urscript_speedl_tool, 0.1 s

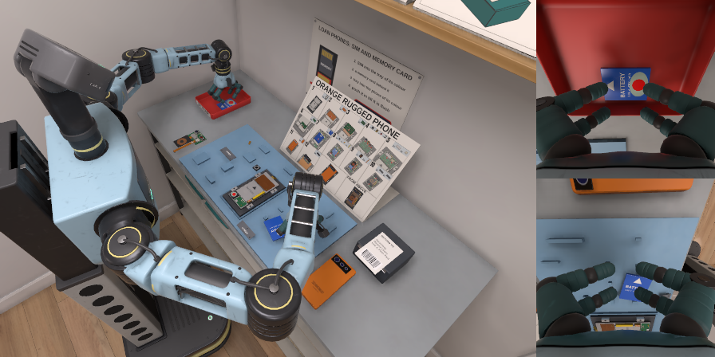R 95 827 463, -1 100 0, -79 0 -62, 21, tips 19 -19 109, 19 19 109, -19 19 109, -19 -19 109. L -173 863 1131, 0 100 0, 81 0 59, 38, tips 19 27 111, 19 -27 112, -19 -27 112, -19 27 112. Base. Camera 900, 0 78 63, 100 -1 0

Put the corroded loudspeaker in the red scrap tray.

speedl(in_tool([0.000, 0.000, 0.000, 0.00, 0.00, 0.00]), a=5) # right
rq_move(205) # right
set_thumb([0.000, 0.000, 0.000]) # right
set_index([0.000, 0.000, 0.000]) # right
set_middle([0.000, 0.000, 0.000]) # right
set_ring([0.000, 0.000, 0.000]) # right
speedl(in_tool([-0.151, -0.075, -0.026, 0.06, -0.01, 0.43]), a=5) # left
rq_move(201) # left
set_thumb([0.001, -0.042, 0.002]) # left
set_index([0.000, 0.039, 0.003]) # left
set_middle([0.000, 0.039, 0.003]) # left
set_ring([0.000, -0.036, -0.002]) # left
set_base([0.000, 0.000, 0.00])
